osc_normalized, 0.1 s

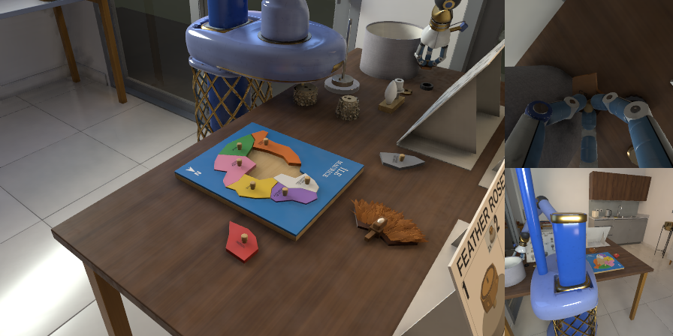R 369 414 76, -15 38 -91, 33 -85 -41, 8, tips 0 -12 146, 10 6 146, -10 6 146. Base. Camera 759 -1016 602, -51 63 -58, 78 63 0

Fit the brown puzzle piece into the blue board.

[0.000, -0.004, 0.040, 0.000, 0.000, 0.000, 1.00, 0.000, 0.000, 0.000, 0.000, 0.000, 0.000, 0.000, 0.000, 0.000, 0.000, 0.000, 0.000]
